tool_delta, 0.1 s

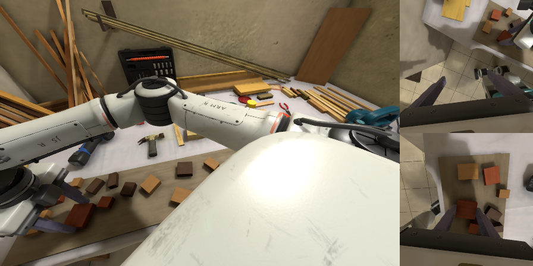R -346 425 100, 0 100 0, -6 0 100, 59. L -415 237 -144, 0 100 1, 68 0 73, 128. Base. Camera 462, 0 71 70, 100 0 0

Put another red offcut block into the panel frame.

R500500495500500500490 B500500500
